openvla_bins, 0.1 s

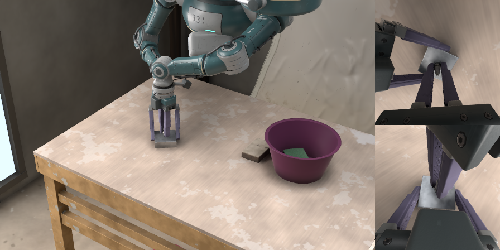R -72 37 1926, 5 95 -30, -100 4 -5, 70. L -73 20 1910, 0 85 53, 57 44 -70, 14. Camera 1074, -1 -85 -53

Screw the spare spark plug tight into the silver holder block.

128 128 128 128 128 128 191 128 128 128 128 162 150 0
